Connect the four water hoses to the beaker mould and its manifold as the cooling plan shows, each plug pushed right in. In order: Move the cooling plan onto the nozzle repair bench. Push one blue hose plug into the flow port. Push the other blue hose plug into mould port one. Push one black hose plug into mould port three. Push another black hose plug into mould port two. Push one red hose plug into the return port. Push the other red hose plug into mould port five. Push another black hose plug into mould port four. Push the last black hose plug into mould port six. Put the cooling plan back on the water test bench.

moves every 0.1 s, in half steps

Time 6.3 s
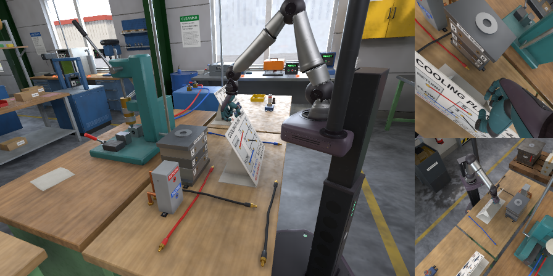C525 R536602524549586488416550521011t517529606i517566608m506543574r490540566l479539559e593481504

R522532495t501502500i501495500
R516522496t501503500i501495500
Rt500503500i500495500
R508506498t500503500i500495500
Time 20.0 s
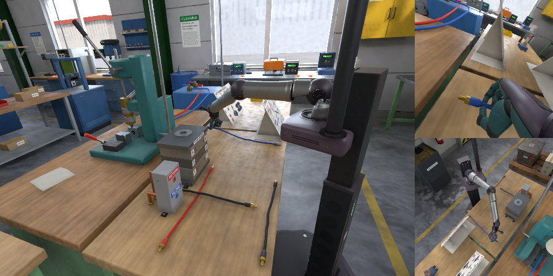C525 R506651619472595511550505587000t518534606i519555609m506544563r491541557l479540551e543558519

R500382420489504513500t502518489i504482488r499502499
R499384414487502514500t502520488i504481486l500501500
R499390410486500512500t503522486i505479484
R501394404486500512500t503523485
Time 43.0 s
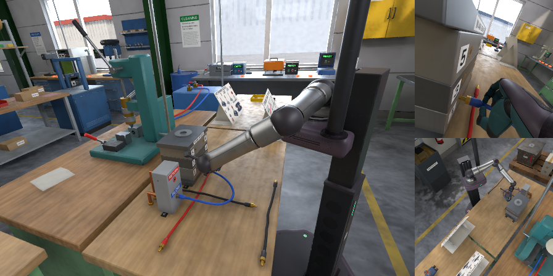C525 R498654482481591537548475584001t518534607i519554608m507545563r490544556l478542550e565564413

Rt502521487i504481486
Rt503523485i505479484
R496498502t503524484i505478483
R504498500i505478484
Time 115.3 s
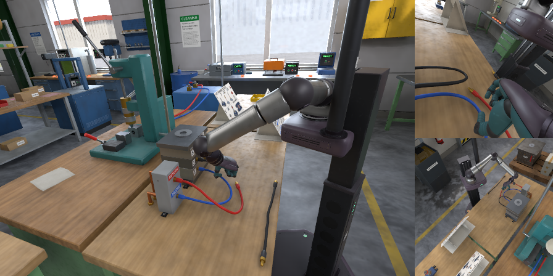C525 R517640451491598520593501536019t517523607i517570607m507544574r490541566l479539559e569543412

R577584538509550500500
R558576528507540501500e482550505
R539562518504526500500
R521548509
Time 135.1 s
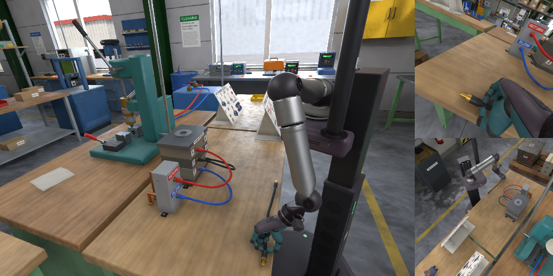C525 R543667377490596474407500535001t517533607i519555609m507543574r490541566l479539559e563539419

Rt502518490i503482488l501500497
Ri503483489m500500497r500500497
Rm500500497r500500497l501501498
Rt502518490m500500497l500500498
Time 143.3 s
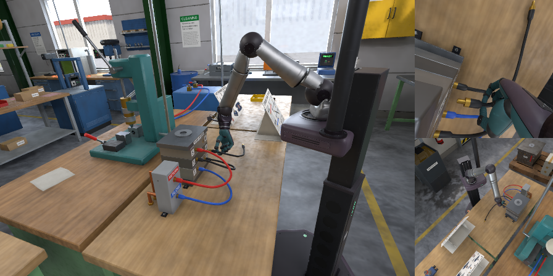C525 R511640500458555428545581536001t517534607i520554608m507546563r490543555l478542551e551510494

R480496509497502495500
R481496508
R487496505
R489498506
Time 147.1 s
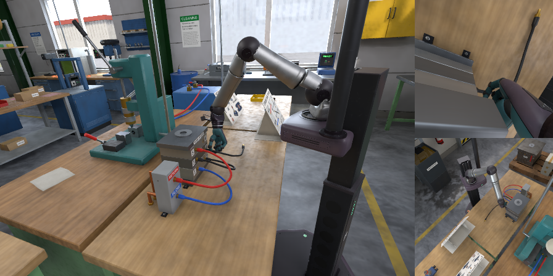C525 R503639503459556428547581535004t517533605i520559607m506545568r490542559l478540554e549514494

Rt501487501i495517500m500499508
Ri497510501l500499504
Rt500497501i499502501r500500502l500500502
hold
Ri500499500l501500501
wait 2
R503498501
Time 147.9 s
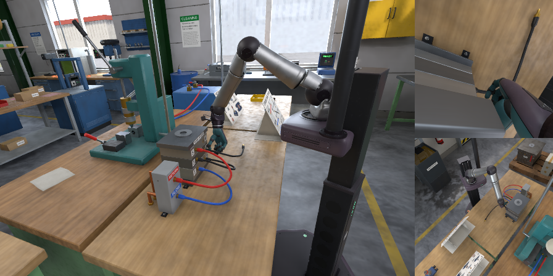C525 R503639503458556428547581535019t517523607i517571608m506544574r490540566l479539560e549514494

R510494510
R520484528504504498500
R536480551509514495500
R555482568518528488500e511480483
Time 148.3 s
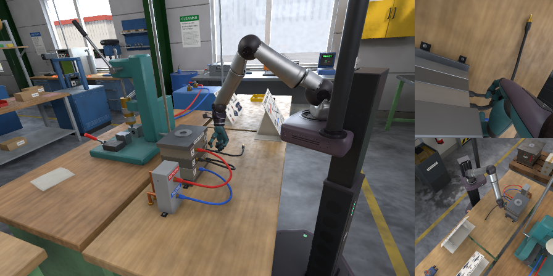C525 R506637509456558431550579535019t517523607i517571608m506544574r490540566l479539560e550512495

R567496578528540480500e503486464
R570508576534546475500e493498449
R568516572535550472500e485512442
R569522570536552469500
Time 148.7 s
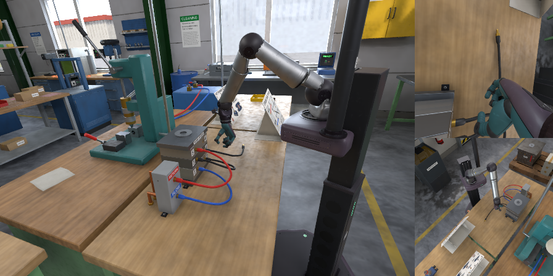C525 R516639521451573452567567534019t517523607i517571608m506544574r490540566l479539560e550511488

R569524570536552469500
R569524570536550469500
R571524569537548467500
R571526569536548465500
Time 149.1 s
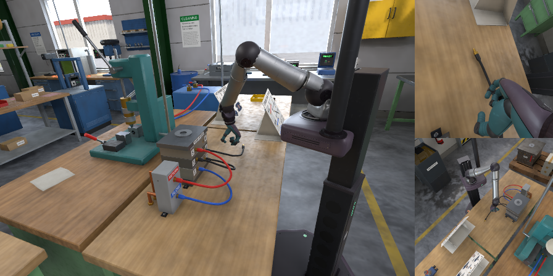C525 R528644535458589485587545521019t517523607i517571608m506544574r490540566l479539560e545518479

R571526569535546463500
R572528570534546461500
R573528572533544460500
R575528573532544458500
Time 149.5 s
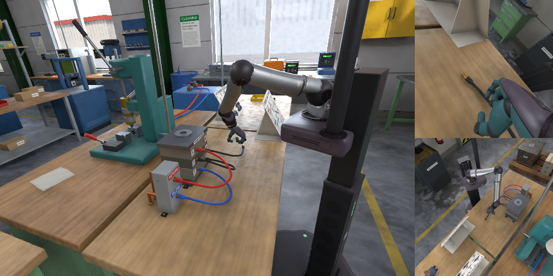C525 R541649547478597512598521503019t517523607i517571608m506544574r490540566l479539560e539533473

R570530567528540460500
R560534556522534465500
R545538542517524473500
R530538527509514484500
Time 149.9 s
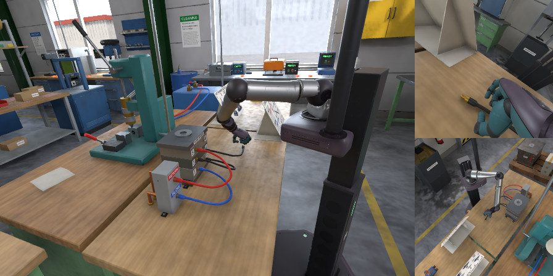C525 R550655557501597526599503487019t517523607i517571608m506544574r490540566l479539560e535551475

R517530514506508490500
R510518506
hold
hold
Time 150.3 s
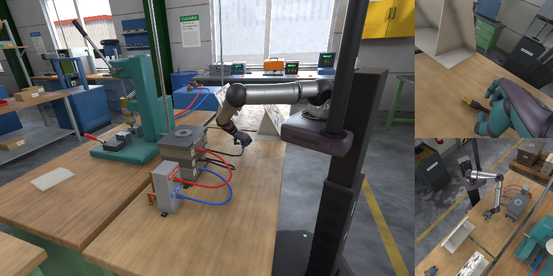C525 R552658558504596527599500484019t517523607i517571608m506544574r490540566l479539560e534557476

hold
R504514495t500504500i500495500
R507530492t500505500e499524498
R507542492i500495500e500532500
R506544494499500503500i500495500
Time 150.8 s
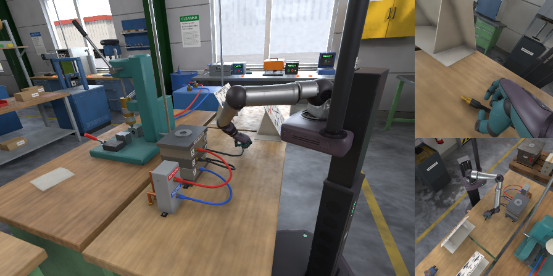C525 R552662558504596527599500484013t517527607i517566608m506544574r490540566l479539560e534560476

R505536497t500502500i500495500
R504526498i501495500
Rt501503500i501495500
R503506501t501504500i501495500
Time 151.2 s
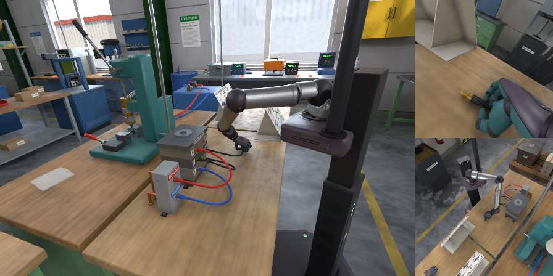C525 R553667557504596527599501484007t517530607i518560608m507544574r490540566l479539560e534563477

Rt500504500i500495500
R503500501t500504500i500495500
Rt500503500i501495500
Rt500504499i501494499
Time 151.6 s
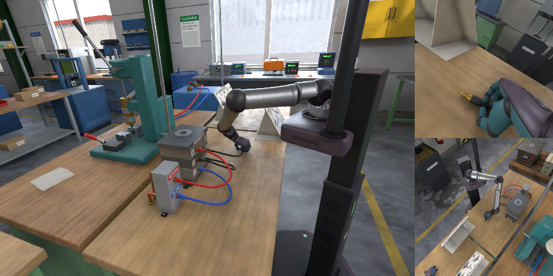C525 R553668557504596527599501484002t518533607i518556609m507544574r490540566l479539560e534563477

Rt500504497i501495497l500500499
Rt501514492i502487491m500500497r500500497l500500498
Rt502522486i504480485l500500497
Rt503524485i505478484m500500497r500500497
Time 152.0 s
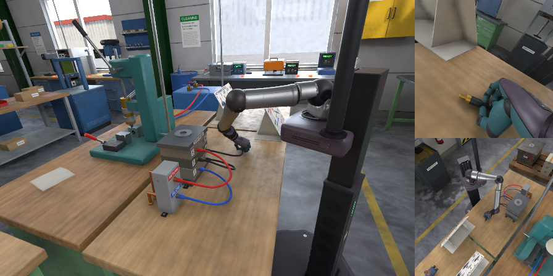C525 R553668557503596527599501484000t518534606i520554608m507544573r490540565l479539558e534563477

Rt502521487i504480486m500500497r500500497l501501497
R502492499t501517491i503484490m500500497r500500497
R501476497500498500500t501513494i503488493m500500497r500500497l501501498
R494454489499492507500t500511495i502489494m500500497r500500497l500500498
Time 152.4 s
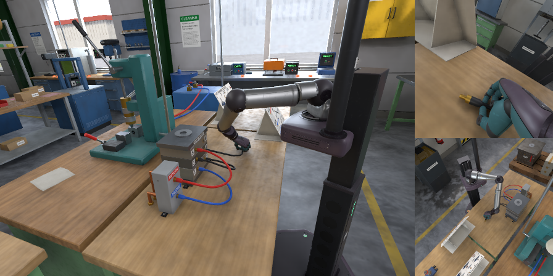C525 R553667557503596527599501484000t518534607i519554608m507544568r490540561l479540555e534562477

R483432473498482517500t501512494m500500497l500500498
R471424454496470527500m500500497r500501497l500500498
R463430440495462532500i501488493m500500497l500501498
R460442433491458534500e529382448
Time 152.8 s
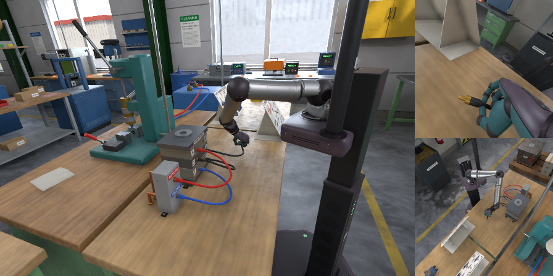C525 R548656551488596525599513498000t518534607i520554608m507544565r490541557l479541552e536547469

R457450432489456535500t501514492i502486491m500501498r499501499e536382465
R457454432488454536500t501517491i502484490l500501499e541380487
R457456432485454535500t502519489i504482488r499501499e546378505
R457456432484454534500i504483488r500501499
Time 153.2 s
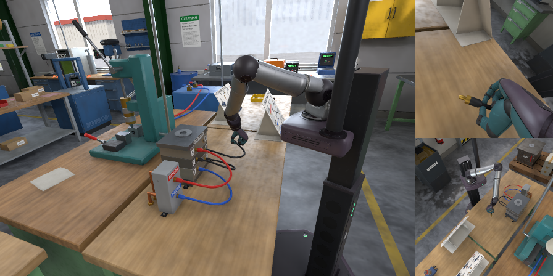C525 R539648539464592512592533521000t518534607i519554608m507545563r490542556l478542551e542527466

R457456432481456533500
R457456432481456533500r500501499
R457456432479456532500r500501500
R457458432479454532500t502521487i504481486
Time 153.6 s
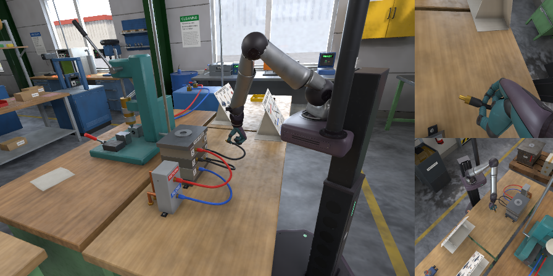C525 R531641527447584491576552538000t518534607i519554608m507545563r490543556l478542551e552508474

R456458431478454530500t502523486i505479485
R457458432477454528500
R457458432474454528500t502520488i504481487
R459460431471456527500t501516491i503485490m500501499r500501499l500500499
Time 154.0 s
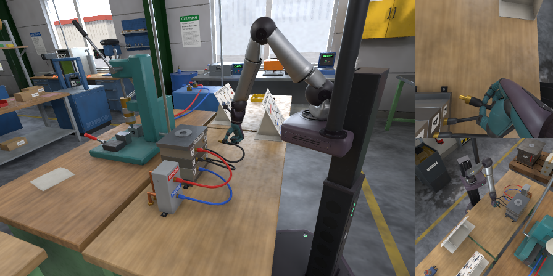C525 R523634515440572465555569547000t518534607i519554608m507545563r490543556l478542551e562497489

R457460432469456526500t500512494i502488494
R459464436469458523500
R461470448475462520500t501514492i502486491l500500501
R468478461481472515500t501517490i502484489m500499501r500499500
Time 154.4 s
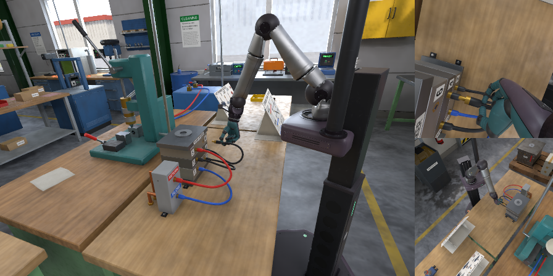C525 R516628503443557441534582545001t518534607i520554609m507546562r490544555l478542550e568494502

R470484478485482510500t500513493i501487492
R478490489491488505500i502488493
R487496498495494503500
R497498499t501512493
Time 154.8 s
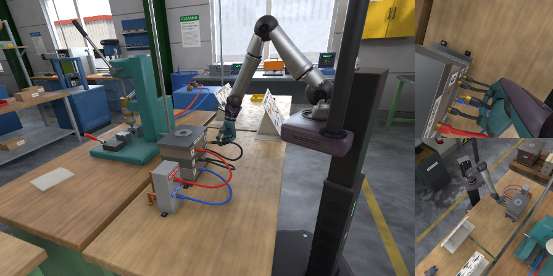C525 R512626500446550432527586543001t518534607i519554608m507545563r490543555l478542551e568496504

hold
Rt499502499i500498499m500499508r500498508l501497506
Rt500506497i501495497m500499510r500497509l501497508
Rt500511495i502491495m500500505r500499505l501499504
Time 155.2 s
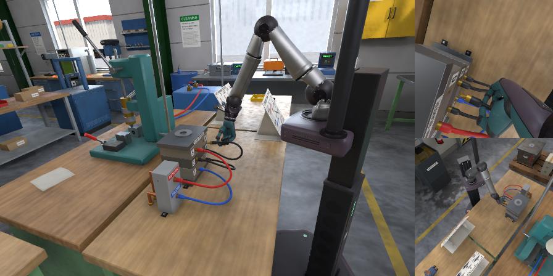C525 R512626500446550432527587542001t518533607i519555609m507543569r490541562l478539556e568496505

Rt501514493i503488493m500501498r500501498l501501498
Rm500500497r500500497l501501498
Rm500500497r500500497l501501498
Ri503488493m500500497r500500497l500500498
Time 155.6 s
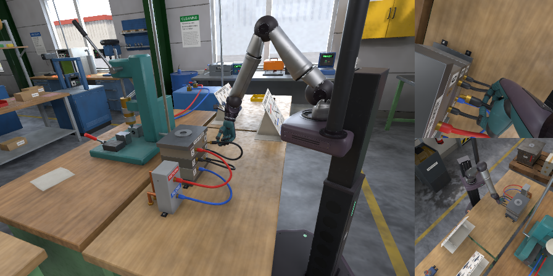C525 R512626500446550432527587542000t518534607i519555608m507544568r490541560l479540555e568496505

Rt501514492i503487492
Rt501515492m500500497r499501498l500500498
R496498502502504504500i503486492r499501498l500501498
R488496504505506509500i503486491m500501498
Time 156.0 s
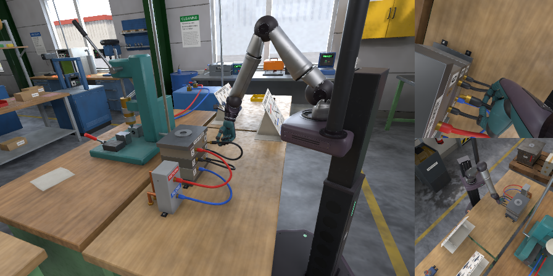C525 R512626500446550432526587542000t518534607i519554608m507544564r490542557l479541552e568496505

R483496507505510513500r500501499l500501499
R481496508506512515500
R486496508t501514492i503487492r500501499
Rt501512493i502489493
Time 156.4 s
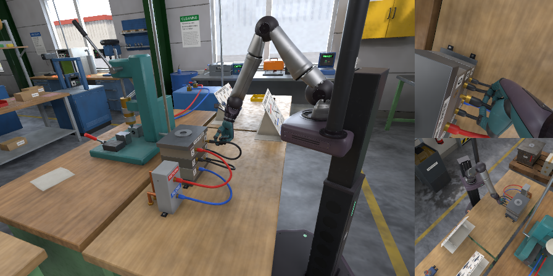C525 R508625502439548437523587544001t518534607i519554608m507545563r490543556l478542551e570496509

hold
R503498501
hold
hold
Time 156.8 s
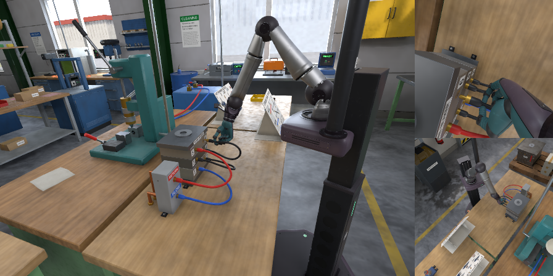C525 R508625502438547437523587544001t519534607i520554608m507545563r490543556l478542551e570496509

hold
R500502500498498496500
R496504500496496493500
hold
